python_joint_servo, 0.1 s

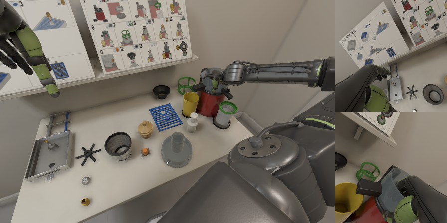R joints 44 111 -64 118 39 -47 86, 373 -587 196, 19 -15 -97, 70 -67 24, 29, tips 15 25 125, 21 69 126, 4 67 125, -13 68 122, -27 70 109. L joints 127 14 -84 95 91 -96 81, 426 -24 455, 0 0 -100, -100 0 0, 96, tips 15 12 123, 21 -106 124, 4 -106 125, -13 -107 122, -28 -104 102. Torso joints 414. Base. Head -40 46. Camera 83 -55 605, 53 -45 -72, -64 -77 0
right.servo_j([0.775, 1.938, -1.109, 2.057, 0.681, -0.820, 1.499])
right.gripper.move(0.029)
right.move_thumb(0.015, 0.025, 0.125)
right.move_index(0.021, 0.069, 0.126)
right.move_middle(0.004, 0.067, 0.125)
right.move_ring(-0.013, 0.068, 0.122)
right.move_little(-0.027, 0.070, 0.109)
left.servo_j([2.224, 0.247, -1.463, 1.653, 1.589, -1.680, 1.409])
left.gripper.move(0.096)
left.move_thumb(0.015, 0.012, 0.123)
left.move_index(0.021, -0.106, 0.124)
left.move_middle(0.004, -0.106, 0.125)
left.move_ring(-0.013, -0.107, 0.122)
left.move_little(-0.028, -0.104, 0.102)
torso.move(0.414)
base.move(0.000, 0.000, 0.000)
head.move(-0.698, 0.798)

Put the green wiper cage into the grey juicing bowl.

right.servo_j([0.775, 1.946, -1.092, 2.059, 0.704, -0.824, 1.481])
right.gripper.move(0.028)
right.move_index(0.021, 0.068, 0.126)
right.move_ring(-0.013, 0.069, 0.122)
right.move_little(-0.027, 0.071, 0.109)
